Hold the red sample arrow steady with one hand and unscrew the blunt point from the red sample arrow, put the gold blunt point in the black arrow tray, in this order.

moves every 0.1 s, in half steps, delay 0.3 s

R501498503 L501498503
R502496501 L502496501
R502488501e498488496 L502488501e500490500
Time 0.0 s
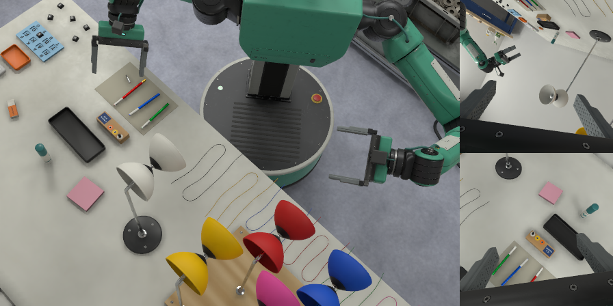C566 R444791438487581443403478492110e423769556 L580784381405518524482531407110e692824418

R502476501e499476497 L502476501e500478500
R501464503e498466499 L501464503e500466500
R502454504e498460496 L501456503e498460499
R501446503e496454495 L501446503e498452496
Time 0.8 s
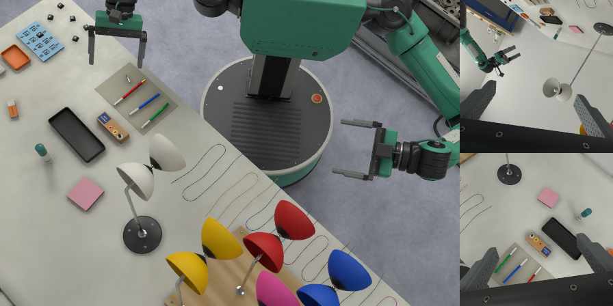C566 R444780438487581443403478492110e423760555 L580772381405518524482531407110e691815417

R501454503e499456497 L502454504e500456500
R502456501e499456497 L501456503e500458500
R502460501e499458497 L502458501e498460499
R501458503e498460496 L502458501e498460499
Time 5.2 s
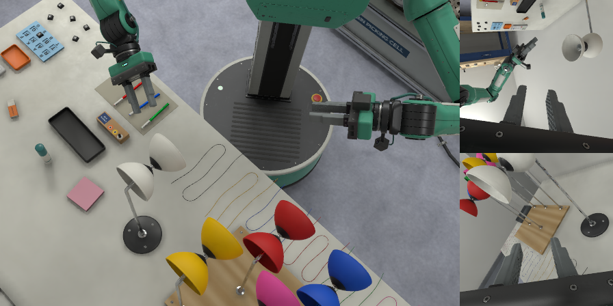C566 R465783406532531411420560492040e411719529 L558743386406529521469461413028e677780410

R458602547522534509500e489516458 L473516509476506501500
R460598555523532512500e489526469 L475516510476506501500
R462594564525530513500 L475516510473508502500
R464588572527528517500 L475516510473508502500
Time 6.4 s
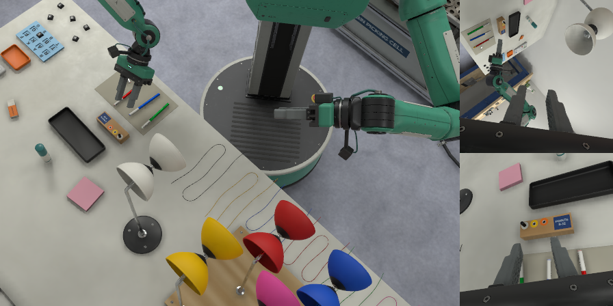C566 R442838442468570436425523562040e405731512 L540754391408536518460423450028e665785406

R492528540514506509500 L491506506490504501500
R498518522508502505500 L496502502
R499506509 L501500503497500501500
hold
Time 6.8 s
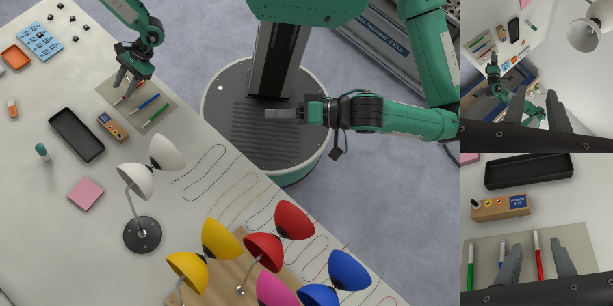C566 R438848456456575451428503569040e405738511 L536757392409538517458418461028e661786405

hold
R503498499
hold
hold
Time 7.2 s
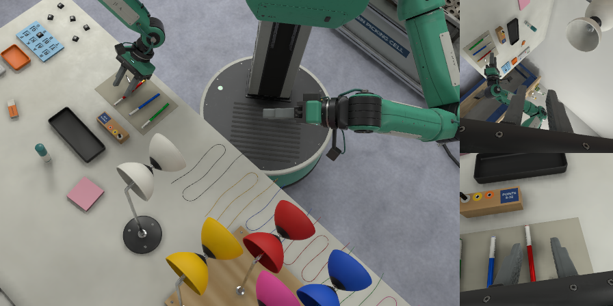C566 R438850458454576453428500570040e404740510 L536757392409538516459417463028e661786405

R504496500 L505496503
hold
hold
hold
R502498501500500500482
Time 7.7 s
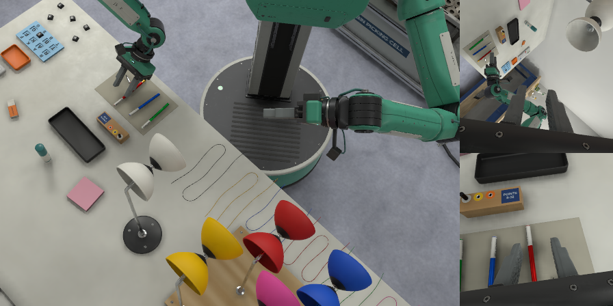C566 R438850458454576453428500570040e404740510 L536757392409538516459417463028e661786405

R503502499
R505504496
R506506494
R505504496
R505506496
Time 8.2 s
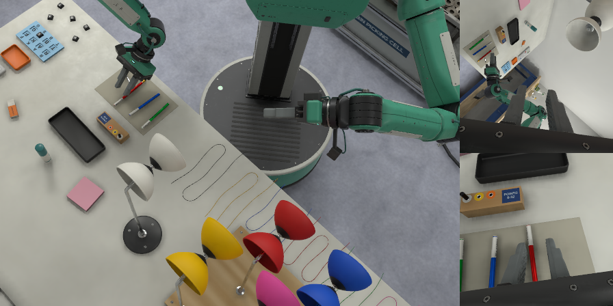C566 R438850458454576453428500570022e404740510 L536757392409538516459417463028e661786405

R507506497
R506508499
R503508499
R503508499
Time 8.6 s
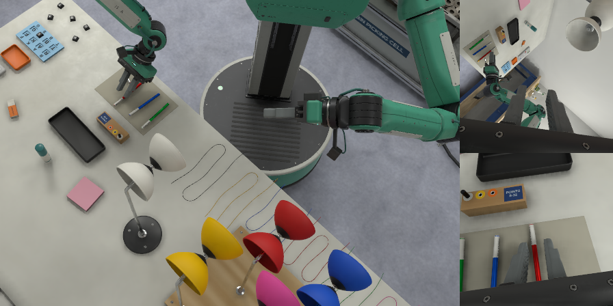C566 R439851456454576453428500570022e404743510 L536757392409538516459417463028e661786405

R503508499
R503506499
R502506501
R502504501
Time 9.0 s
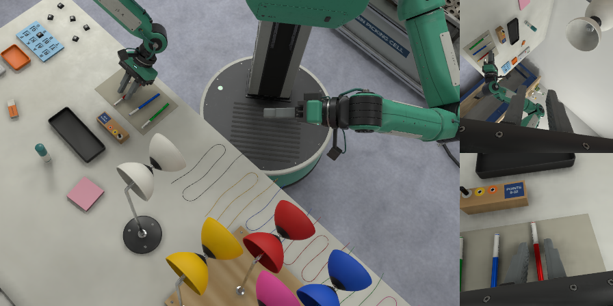C566 R439853456454576453428500570022e405746510 L536757392409538516459417463028e661786405

R502504504
R502504504
R502498501
hold
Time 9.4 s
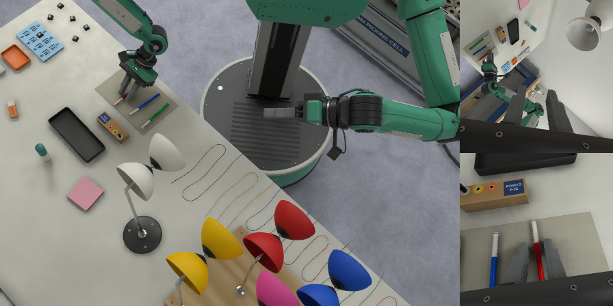C566 R440855455454576453428500570022e405747510 L536757392409538516459417463028e661786405

hold
hold
hold
hold
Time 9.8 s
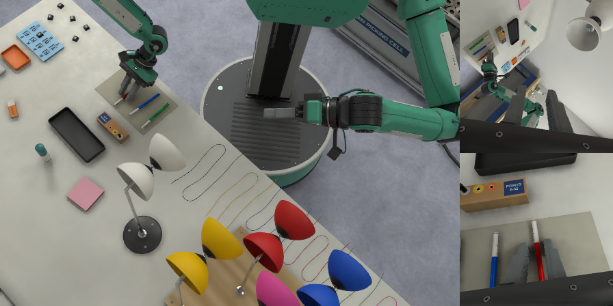C566 R440855455454575453428500570022e405748510 L536757392409538516459417463028e661786405

R501498503500500500478
hold
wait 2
R503494499 L498498503496502500500
R502478494497504498500 L486500508483506501500
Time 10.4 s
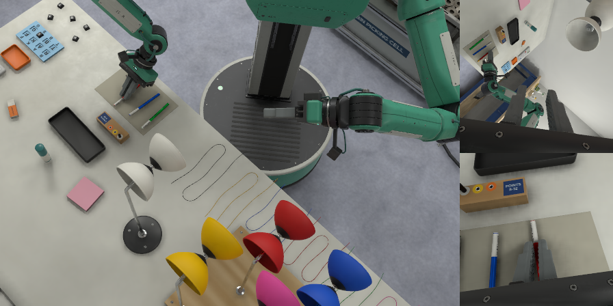C566 R439855456455576453428500570006e405747510 L536757392409538516459417463028e661786405

R502462482492508495500 L468502513466512502500
R501450461485518486500 L447514516448520500500
R502448437479530477500 L433526519436526500500
R502452418470540469500 L425544521432528499500
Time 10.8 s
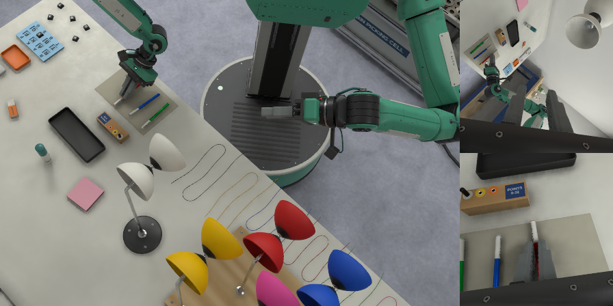C566 R439852455454576453429502571006e405746510 L534758393409539516458414471028e660786404

R508456408466546464500 L425556521433528501500
R513462409463550460500 L431566520439528499500
R519470413465550459500 L436570519443526500500
R525476419465550459500 L440574516451524500500
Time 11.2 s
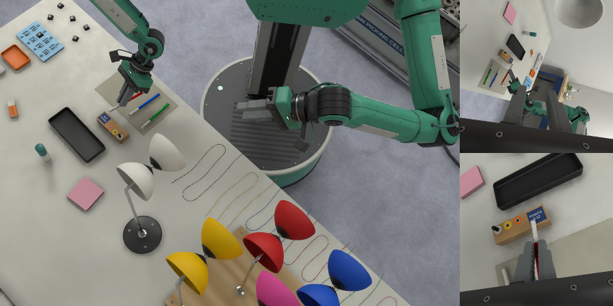C566 R439843441457575450450526583006e404741510 L519765396412546513457412519028e649785401

R528478425466550457500 L440578516456522498500
R534482434466550457500 L444580514459520498500
R539484442468550456500 L444580514461520499500
R540486452472544461500 L445580515465518499500
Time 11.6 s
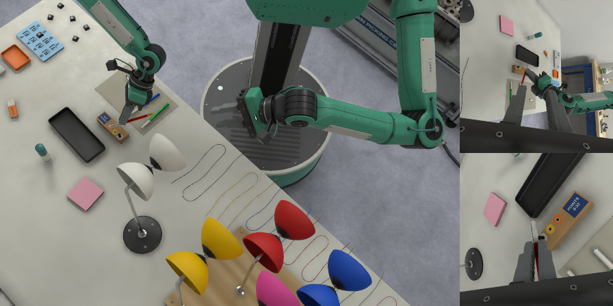C566 R443837422461575447494555583006e404748507 L505780399414551511464427558028e639787400

R535490463477536469500 L447580514468518499500
R529492476483526478500 L445582512471516498500
R520494487489518484500 L446576511475514498500
R510496495 L450566511482510498500
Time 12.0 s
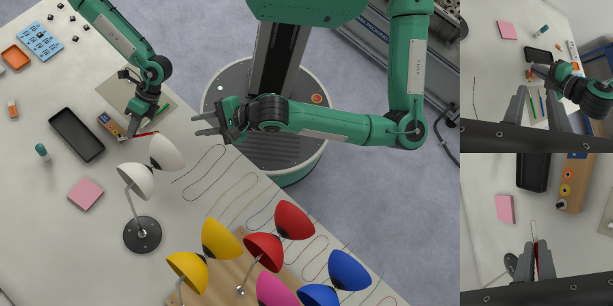C566 R450834411465575444538566565006e405758502 L493797402416554509474446580028e630791401

L457552508487506499500
L467536507493504500500
L477522507496502500500
L489508502
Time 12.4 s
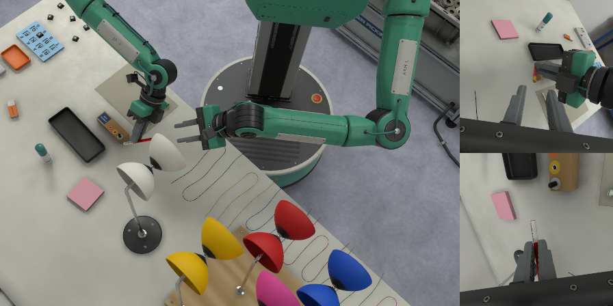C566 R454833408467575443551565556006e406763500 L482813404418557508481460590028e620793403

hold
hold
hold
hold
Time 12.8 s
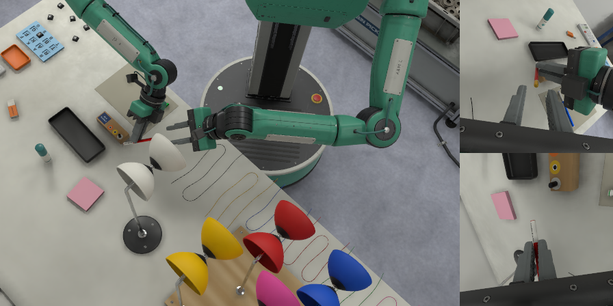C566 R454833408467575443551565556006e406763500 L477817405418557508483463591028e614795405

hold
R502496504
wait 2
L502500501497502501500
L498504503476516504500e499478487
L494506506456532506500e495434464
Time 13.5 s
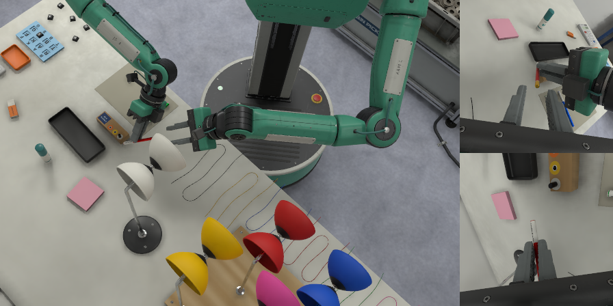C566 R454833408467575443551565556006e406763500 L477817405418557508482463591028e614795405

L491506506449536506500e485374441
L492506505454534506500e467328436
L496508502456530506500e453322454
L496510502447534505500e440340479
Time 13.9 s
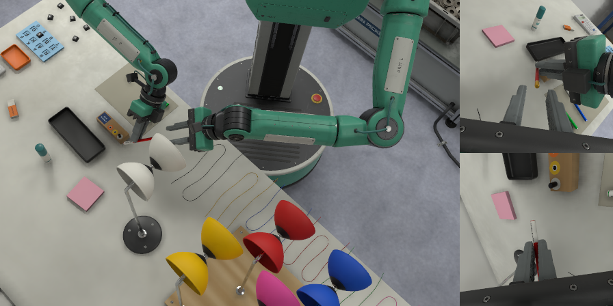C566 R454833408467575443551565556006e406763500 L476818405418557508497482598028e614789401

L492510505435544506500e427372499
L490510505425552507500e433412509
Re499502502 L490512505422554508500e449448513
L491508506429550507500
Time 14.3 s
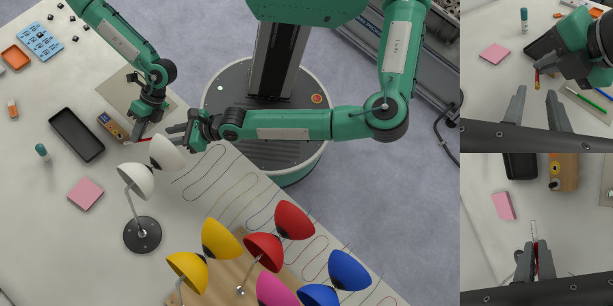C566 R454833408467575443551565556006e406763500 L473820406417556508522518596028e605756392

L492506505440542505500
L495504504460526503500
L498500503480512502500
hold
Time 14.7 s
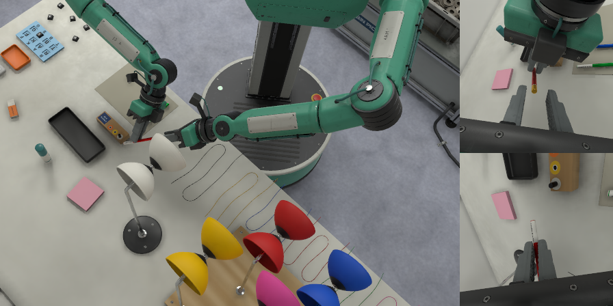C566 R454833408467575443551565556006e406763500 L471822406417556509549563560028e596743394

hold
hold
L497496501
L494496498
L496496500
